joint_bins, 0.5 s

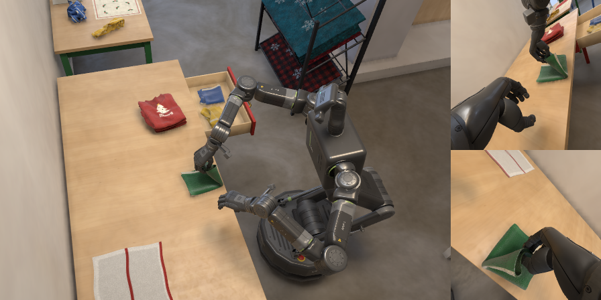R joints 107 25 -93 86 77 -72 48, 592 -52 869, -18 -5 -98, 94 27 -18, 0, tips 16 42 122, 21 57 125, 5 57 124, -13 54 122, -28 55 109. L joints 85 62 -63 115 82 -55 9, 527 182 922, 17 -17 -97, -71 66 -24, 39, tips 15 -20 124, 21 -74 125, 4 -74 125, -13 -75 122, -28 -77 109. Torso joints 172. Base. Camera 788 1008 2383, -16 -60 -78, -98 18 6

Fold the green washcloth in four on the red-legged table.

120 97 131 63 149 115 89 0 128 128 128 128 128 128 128 128 128 128 128 128 128 128 128 128 128 128 128 128 128 128 106 128 128 128 128 128 128 128 128 128 128 128 128 128 128 128 128 128 128 128
